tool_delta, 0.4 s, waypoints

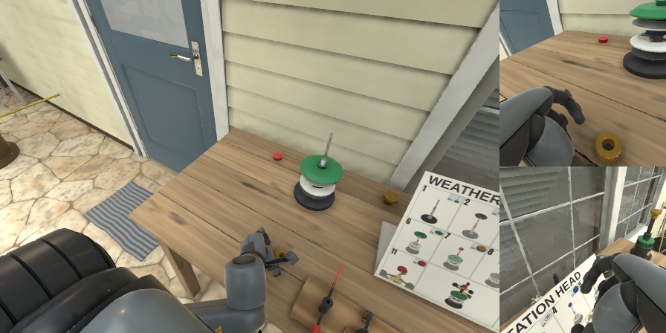R 581 321 172, -1 82 57, 99 9 -12, 25, tips 17 18 108, 26 74 109, 6 44 75, -13 40 67. L 57 611 286, 46 88 11, 35 -7 -93, 33, tips 17 -12 111, 27 -81 112, 6 -43 75, -13 -40 67. Base. Head 36 44. Camera 1403, 0 69 72, 100 0 0

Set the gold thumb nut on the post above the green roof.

R500500500500500500501t500500500i500500500m500500500r500500500 L513502531500500501495t501495499i500505499m500500499r500500499 B500500500
